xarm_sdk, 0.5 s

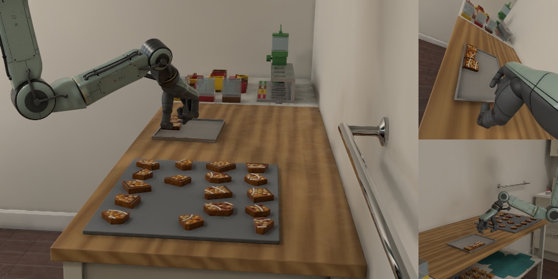R 525 208 42, 0 1 -100, 68 73 1, 30, tips 22 22 129, 22 90 130, 8 52 88, -13 49 78. Base. Camera 331 -1643 513, 15 95 -26, 99 -15 1
arm.set_servo_cartesian([524.5, 208.3, 42.0, 179.6, -0.3, 137.0])
arm.set_gripper_position(222)
arm.move_thumb(22.1, 22.0, 129.2)
arm.move_index(21.8, 89.9, 130.5)
arm.move_middle(8.1, 52.3, 88.2)
arm.move_ring(-13.2, 49.2, 77.8)
base.move(0.0, 0.0, 0.0)

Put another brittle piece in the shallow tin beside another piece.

arm.set_servo_cartesian([529.8, 67.6, 41.3, 179.8, 0.1, 103.4])
arm.set_gripper_position(225)
arm.move_thumb(22.1, 21.9, 129.3)
arm.move_index(21.7, 89.8, 130.5)
arm.move_middle(8.1, 52.2, 89.4)
arm.move_ring(-13.3, 48.1, 79.4)
base.move(-0.1, 0.0, 0.0)
